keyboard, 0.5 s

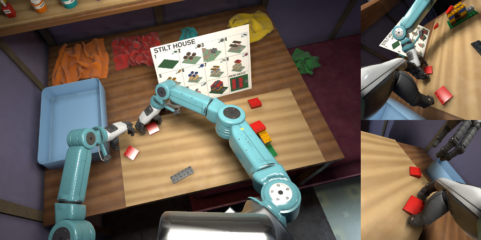R -196 1039 514, 0 100 0, -90 0 -44, 62, tips 15 10 125, 24 87 126, 6 86 125. L -278 928 402, 0 100 0, -58 0 -82, 63, tips 15 -8 124, 24 -85 125, 7 -85 125. Base. Camera 1851, -6 89 46, 100 7 0

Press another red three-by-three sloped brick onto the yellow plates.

R> f5 x32 thumb 1 18 -3 index -1 -13 -1 middle 0 -12 -2 L> x1
